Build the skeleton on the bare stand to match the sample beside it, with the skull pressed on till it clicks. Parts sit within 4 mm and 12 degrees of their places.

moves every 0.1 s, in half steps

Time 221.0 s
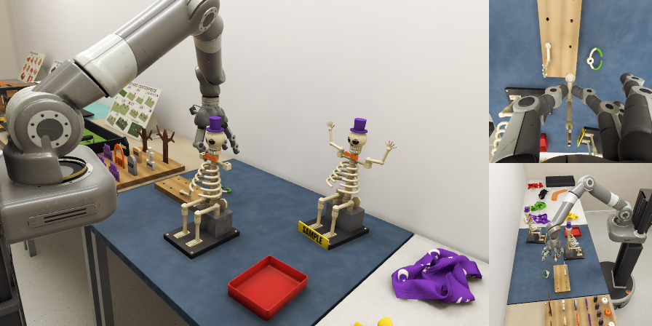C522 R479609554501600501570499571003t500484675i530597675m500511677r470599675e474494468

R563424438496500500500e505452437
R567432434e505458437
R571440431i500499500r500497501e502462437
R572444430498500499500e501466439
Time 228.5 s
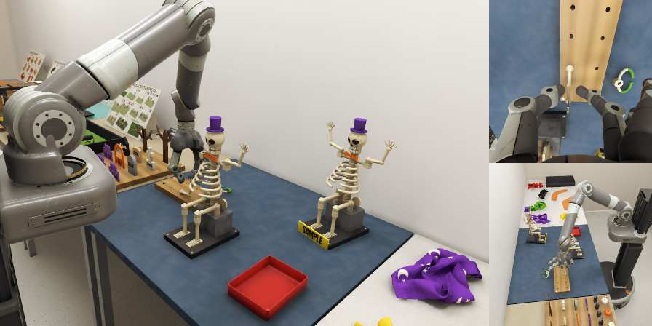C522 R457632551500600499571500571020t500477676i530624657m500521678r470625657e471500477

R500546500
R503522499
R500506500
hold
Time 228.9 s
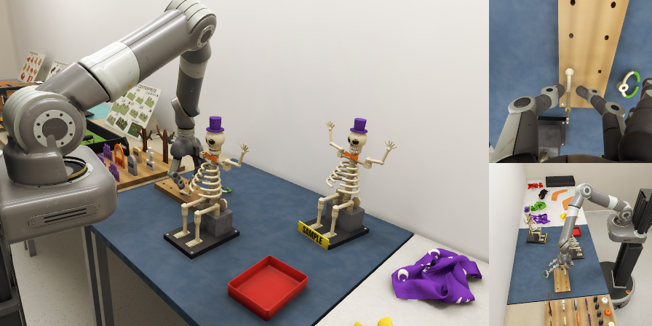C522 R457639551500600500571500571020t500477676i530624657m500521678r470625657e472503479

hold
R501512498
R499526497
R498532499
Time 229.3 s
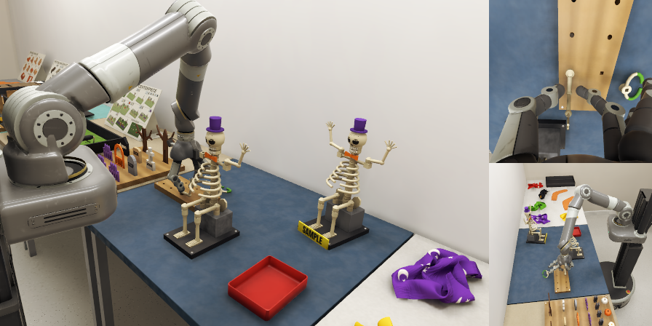C522 R457641551500600500570500571020t500477676i530624657m500521678r470625657e472505480

R500532500
R500524500
R500516500
hold
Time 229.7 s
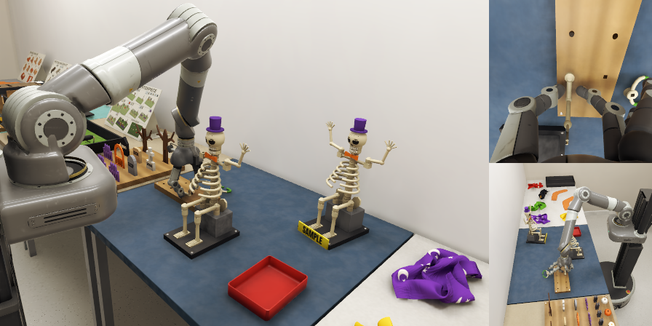C522 R457647551500600500571500571020t500477676i530624657m500521678r470625657e472508483

hold
hold
Rt500505500m500495500
hold
Rt500505500
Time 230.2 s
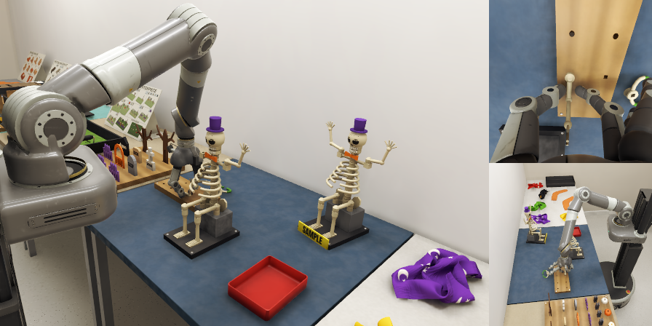C522 R457647551500600500571500571014t500480676i530624657m500517678r470625657e472508483

Rt500505500m500495500
Rt500505500m500495500
Rt500501500m500495500
Rt500501499m500499499
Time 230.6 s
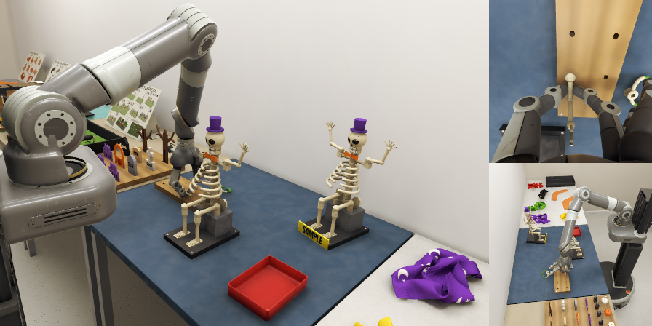C522 R457647551500600500571500571007t500484676i530624657m500514678r470625657e472508483

Rt500506497i500497503m500492496r500498501
Rt500511495i500493506m500485493r500495505
Rt500514494i500493506m500481491r500493506
R500496500t500513495i500492506r500492506
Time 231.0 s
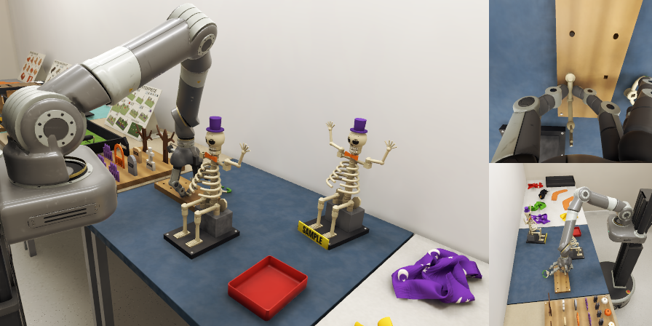C522 R457647551500600500571500571004t500485675i530619662m500512677r470620661e472508483

R500490500i500492506r500492506e508500493
R501484498i500492506r500492506e507494490
R501482498i500492505r500492505e500488491
R500472500500494500500i500492505r500492505
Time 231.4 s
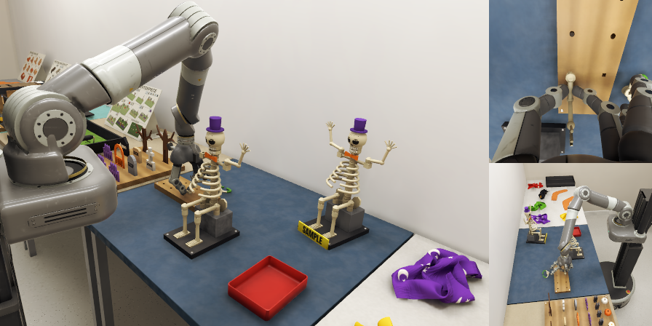C522 R457644551500600500571500571004t500485675i530610668m500512677r470610668e473507481

R503456499500484500500i500492505r500492505
R508446498500470500500i500492505r500492505
R509446496500454500500
R512452495498446499500
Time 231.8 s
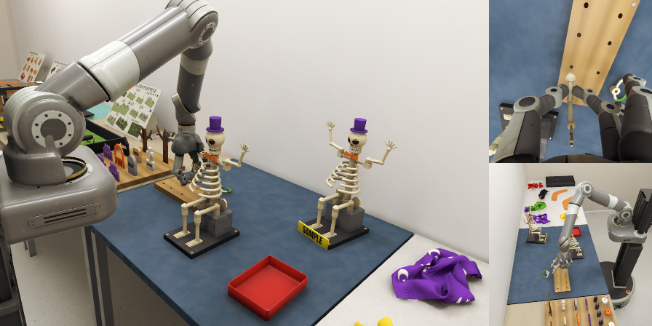C522 R459634550500600501552499585004t500485675i530601674m500512677r470601674e473500476

R514456496498444499500
R514458494498444499500
R514458494498444499500e513488475
R514458496500444500500
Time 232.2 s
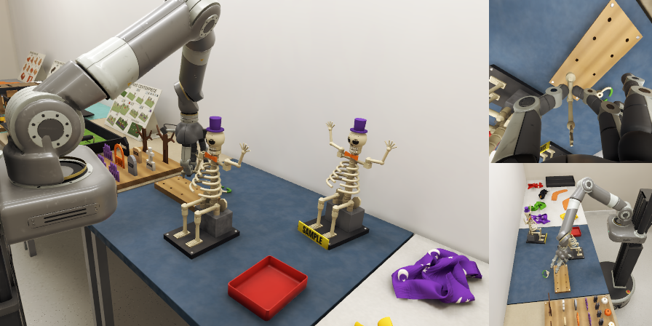C522 R461624549501600500511499599004t500485675i530599675m500512677r470599675e475496470

R514460494500446500500
R514460491499446497500
R515460490499444497500
R514460487500444500500
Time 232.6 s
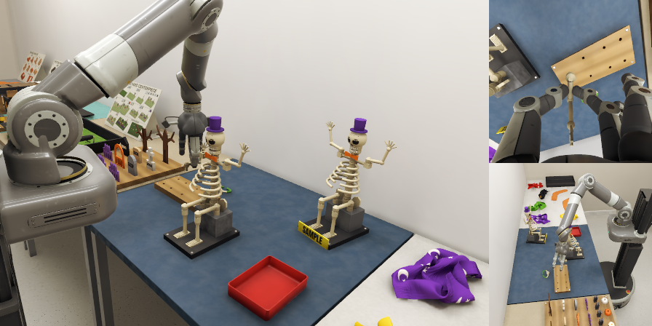C522 R465615547502600501468499595004t500485675i530599675m500512677r470599675e476492464

R514462487500444500500e513488468
R513462484498444499500e511488467
R510462481498444499500e506484467
R510464478500444500500e506482464
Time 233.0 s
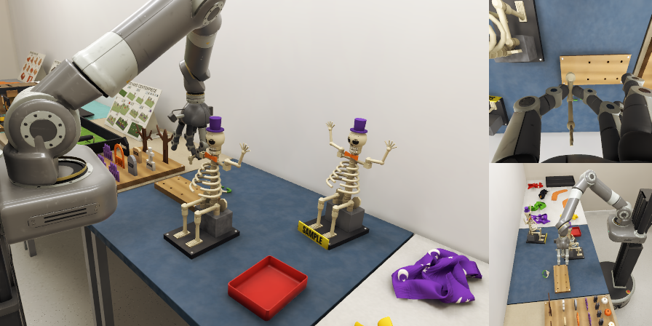C522 R467606544502600502430499572004t500485675i530599675m500512677r470599675e478489456

R511464476501446498500e506484463
R510466473501446498500
R508468472500444500500
R508468472500444500500
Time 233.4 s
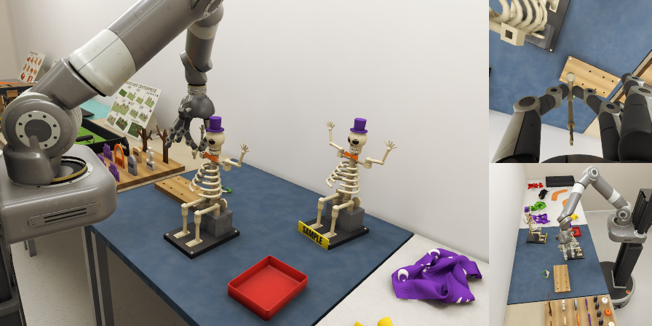C522 R469599539501600504409500541004t500485675i530599675m500512677r470599675e479485447

R506468472500444500500
R505470469500446500500
R506472467500444500500e509494457
R506472467500444500500
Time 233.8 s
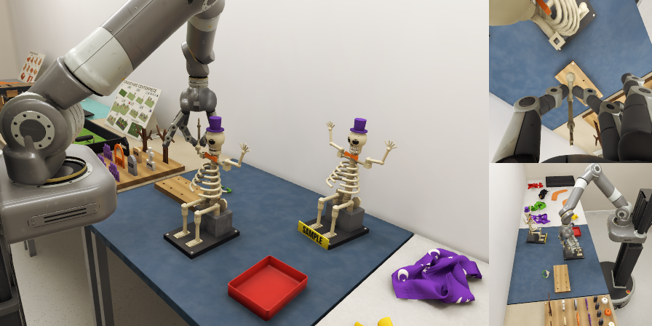C522 R471591531500600505400500492004t500485675i530599675m500512677r470599675e480482438

R506472467500446500500
R504470468500444500500
R503472465499444502500
R507470461499446502500e507498454
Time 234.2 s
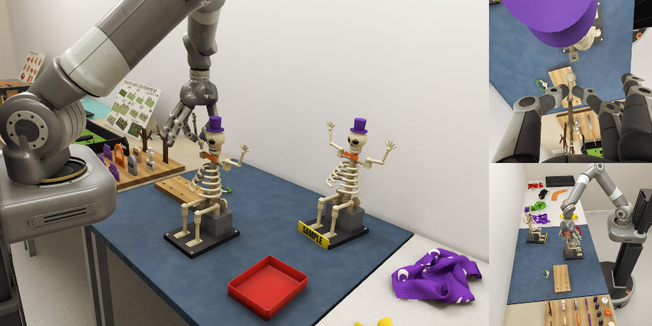C522 R471585525498600505410500456004t500485675i530599675m500512677r470599675e481481428

R509466453500450500500e503496445
R507482458500462500500
R502512479499482502500
R500526496
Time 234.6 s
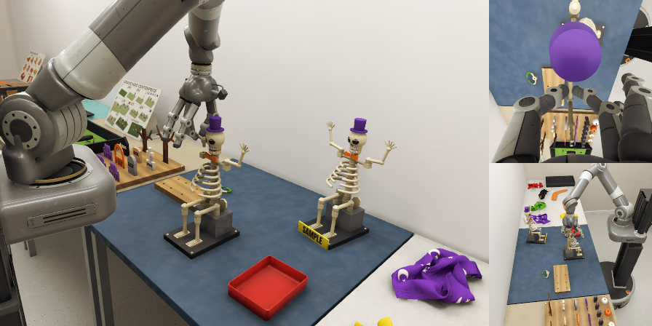C522 R473582515496600504430500429004t500485675i530599675m500512677r470599675e482481419

hold
hold
R499498497
hold
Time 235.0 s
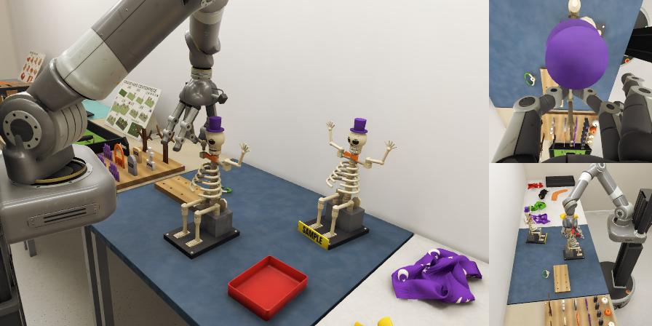C522 R472583515495600504430499429004t500485675i530599675m500512677r470599675e482481420

R502502501497502501500
R500504500495506502500
R500506500495506502500
R500508500
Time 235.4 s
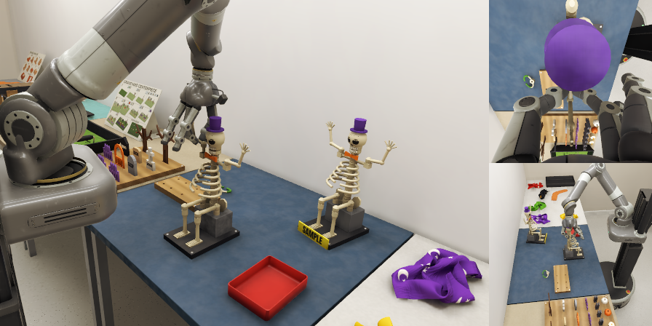C522 R473584515495600501428497431004t500485675i530599675m500512677r470599675e482482422

R500508500
R500508500
R500508500
R500510500
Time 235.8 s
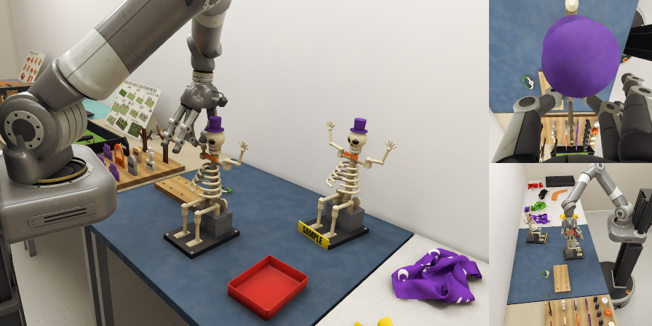C522 R473586516494600501428496431004t500485675i530599675m500512677r470599675e483482423

R501510498
R501512498
R501514498
R503500499
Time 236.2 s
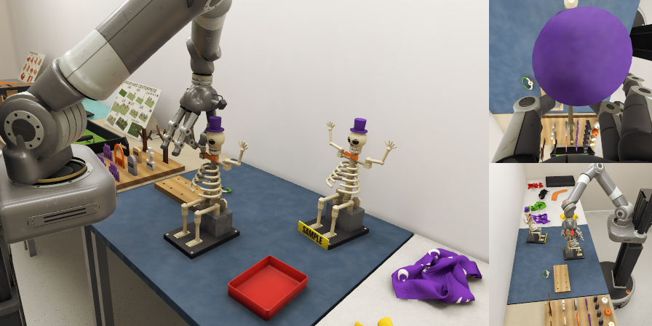C522 R472589515494600501428496431004t500485675i530599675m500512677r470599675e484483423

hold
R498494499
hold
hold
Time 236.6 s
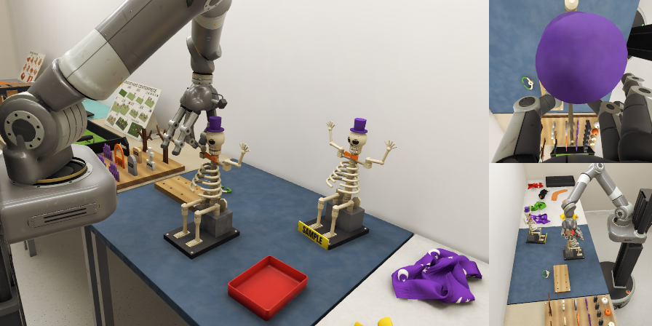C522 R472587515494600501428496431004t500485675i530599675m500512677r470599675e483483423

hold
hold
hold
R503502499
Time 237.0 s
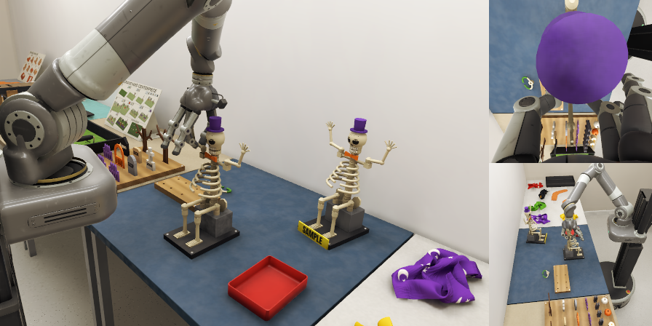C522 R473587516494600501428496431004t500485675i530599675m500512677r470599675e483483423

R501504498
R501506498
R501508498
R500508500
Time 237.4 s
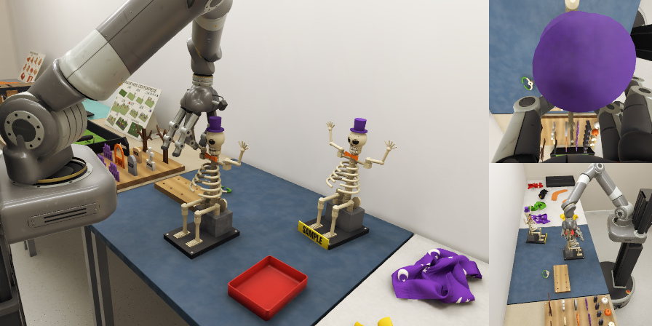C522 R473589515494600501428496431004t500485675i530599675m500512677r470599675e484483423

hold
hold
R501500498
hold
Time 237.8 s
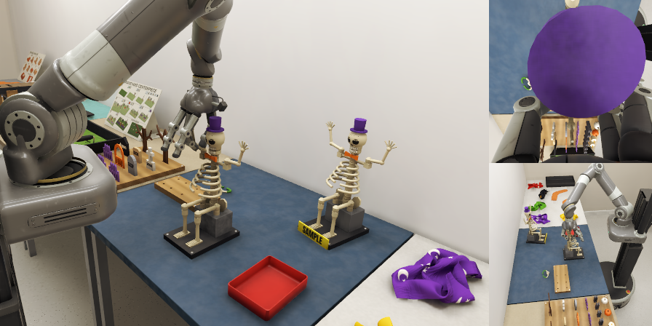C522 R473589515494600501428496431004t500485675i530599675m500512677r470599675e484483423

hold
Rt500510496m500484493
Rt500504498m500493497
Rt500499500m500501500
Rt500498500m500502500
Rt500497500m500503500
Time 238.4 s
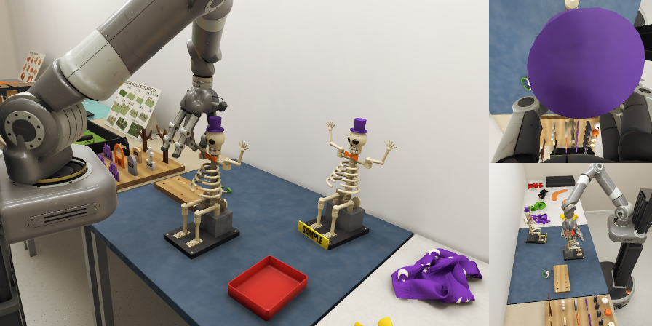C522 R473589515494600501428496431008t500483675i530599675m500515678r470599675e484483423

Rt500496500m500503500
Rt500489500i500510494m500510500r500510494
Rt500482500i500515491m500518500r500518489
Rt500481500i500515490m500520500r500519487
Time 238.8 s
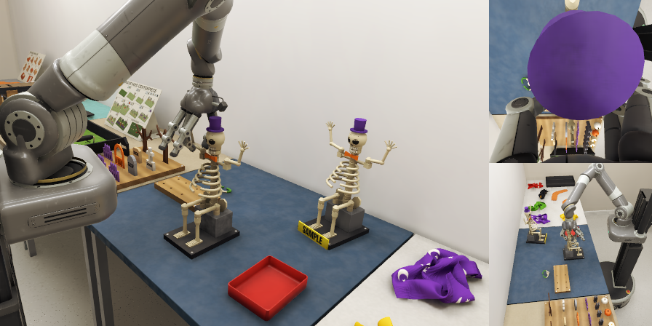C522 R473589515494600501428496431033t500471676i530611668m500527678r470611668e484483423

Ri500512491
Rt500492500r500509492
Ri500507494r500506495
Ri500506495r500505496
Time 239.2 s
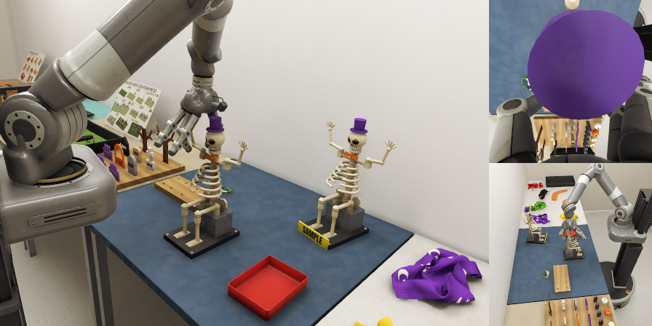C522 R473589515494600501428496431054t500461676i530615665m500538678r470624657e484483423

hold
R500498500
R494482506
R487460511i500505496
R477434513497500501500
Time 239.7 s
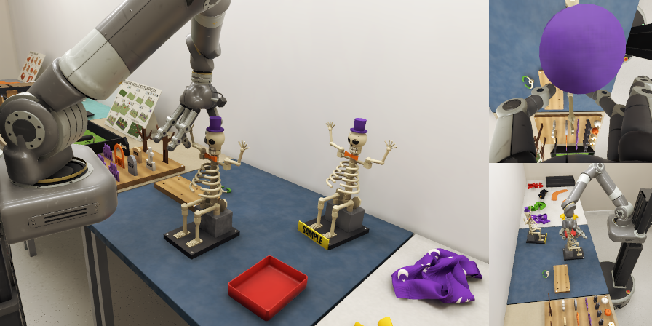C522 R471585517494600501428496431054t500460676i530616664m500538678r470625657e482482424

R468412512i500505496
R461400509i500505496e464466492
R458396502i500505496
R453396500
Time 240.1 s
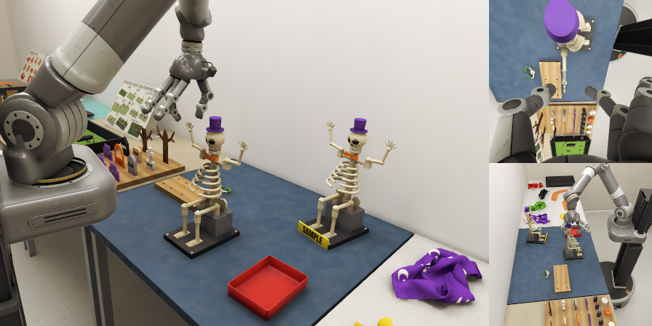C522 R464564518494600500428496431054t500460676i530622659m500538678r470625657e474474422

R446400498500500500500
R449412498
R456424497
R467440498
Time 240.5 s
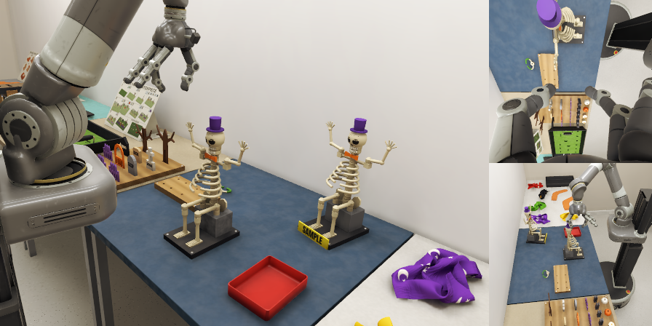C522 R453544518495600501428497431054t500460676i530625657m500538678r470625657e464467420

R476458498
R485478499
hold
R500500500
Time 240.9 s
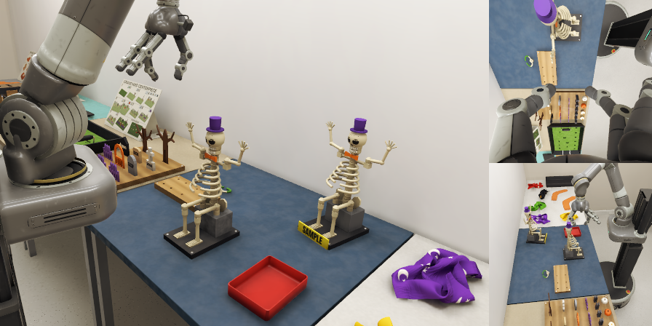C522 R449538518495600500428496431054t500460676i530625657m500538678r470625657e461465419

hold
hold
hold
hold
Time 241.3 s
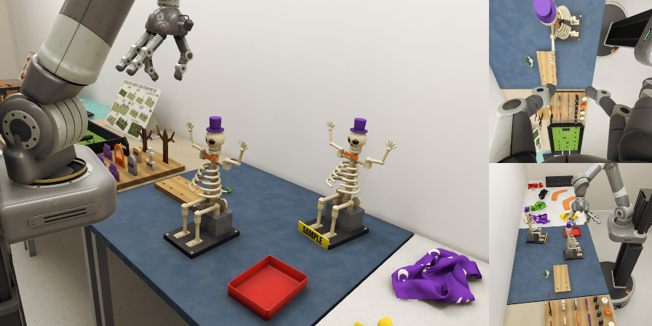C522 R449538518494600500428496431054t500460676i530625657m500538678r470625657e461465420

hold
hold
hold
hold
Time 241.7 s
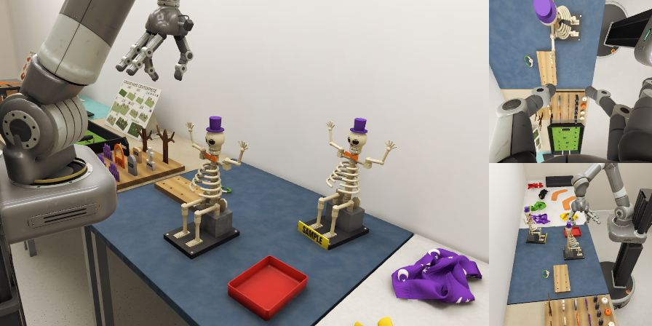C522 R449538518494600500428496431054t500460676i530625657m500538678r470625657e461465420

done
